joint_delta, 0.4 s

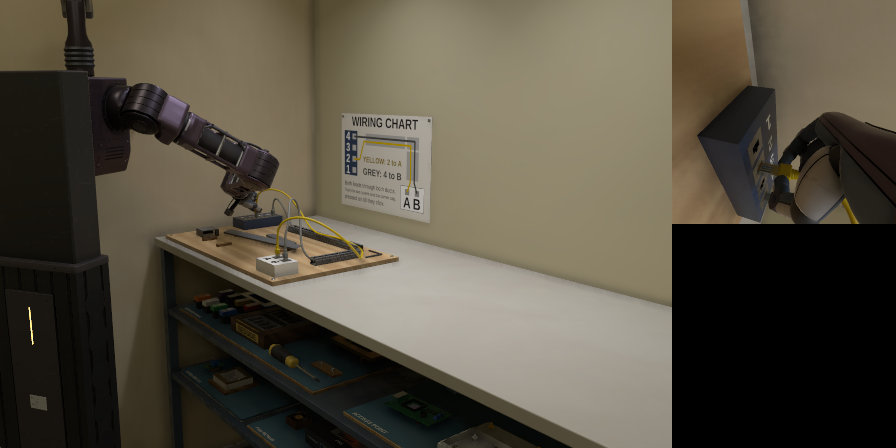R joints 51 40 -75 90 0 -40 14, 624 -162 910, 65 -42 -63, 59 80 7, 2, tips 12 27 91, 16 46 93, 5 38 53, -9 37 47, -19 36 43. Torso joints 735. Base. Camera -1242 -1100 1287, 92 33 -20, 34 -94 0

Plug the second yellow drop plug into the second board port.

R497491506493503482508498t507529477i507472472m500500500r500500499l500500500 B500500500
